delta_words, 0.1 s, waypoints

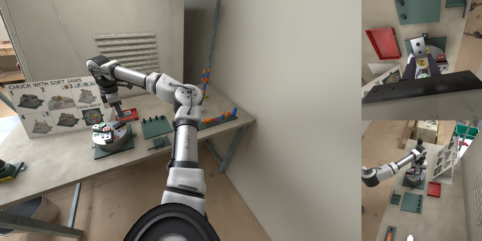R -306 376 477, -1 100 1, 51 1 -86, 30. Base. Camera 546, 0 67 74, 100 0 0

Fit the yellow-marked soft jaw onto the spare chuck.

R left 21 near 9 ccw 10 close 30 B501501500
